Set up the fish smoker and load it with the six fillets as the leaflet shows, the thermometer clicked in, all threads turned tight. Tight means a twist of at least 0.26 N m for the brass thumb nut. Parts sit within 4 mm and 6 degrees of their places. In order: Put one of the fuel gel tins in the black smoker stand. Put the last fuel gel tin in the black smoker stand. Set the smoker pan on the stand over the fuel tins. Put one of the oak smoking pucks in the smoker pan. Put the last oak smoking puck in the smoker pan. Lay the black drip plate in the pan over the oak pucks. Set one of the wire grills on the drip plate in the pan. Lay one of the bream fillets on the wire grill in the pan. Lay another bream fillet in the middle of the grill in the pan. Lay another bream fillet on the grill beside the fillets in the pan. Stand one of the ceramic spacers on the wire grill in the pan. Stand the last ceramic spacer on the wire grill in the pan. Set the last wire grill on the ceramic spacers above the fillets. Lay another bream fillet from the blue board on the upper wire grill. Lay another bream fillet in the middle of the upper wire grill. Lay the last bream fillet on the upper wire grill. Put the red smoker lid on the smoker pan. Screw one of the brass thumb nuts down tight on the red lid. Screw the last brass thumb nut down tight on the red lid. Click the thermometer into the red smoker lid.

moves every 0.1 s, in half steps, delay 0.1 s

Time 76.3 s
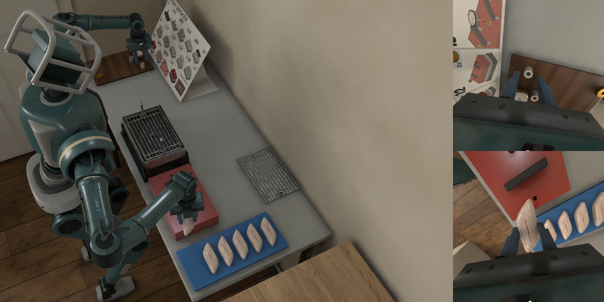C551 R479848457501600499599499516038e433791398 L415869679501600500411500454036e347799650

R471476600502530499500
R469476599502532499500
R467476600501532502500
R466476598501532502500
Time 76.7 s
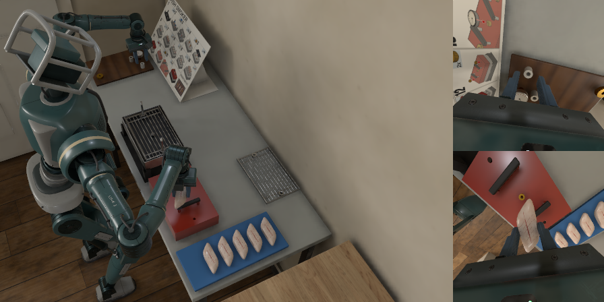C551 R473843479501600500600499493038e451792407 L415869679500600500411500454036e347799650

R466476598502532499500e588496587
R464476597502532499500e581490596
R462476598501532502500e573488605 Le500500500
R462478598501532502500e564486608
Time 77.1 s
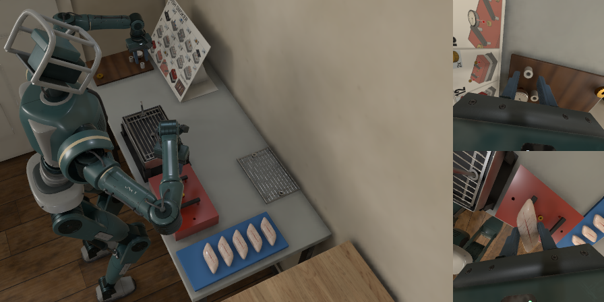C551 R465837500501600500595499469038e470792427 L415869679500600500411500454036e347798650

R461476596500532500500
R459476596502532499500
R457476597503532501500
R459476595501532502500
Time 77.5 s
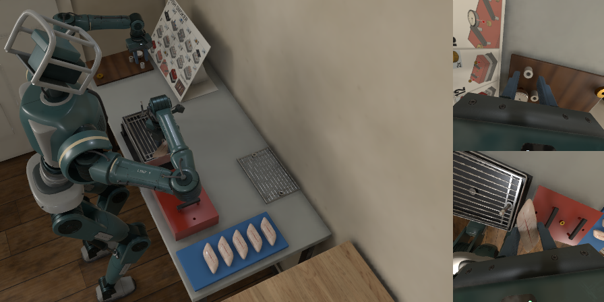C551 R457832522501600499585499447038e482788453 L415869679500600500411500454036e347799650

R459476595500530500500
R457476595502530499500
R457478595502532499500e486470606
R457488595501532502500e477470603
